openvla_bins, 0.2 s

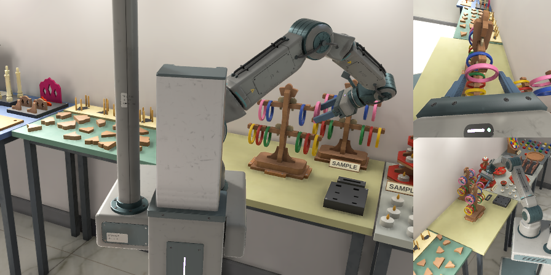R 386 -83 1540, -72 33 61, 39 -54 75, 75. Base. Camera 692, 4 -93 -36

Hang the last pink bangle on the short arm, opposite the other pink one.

118 129 133 128 127 129 166 128 128 128
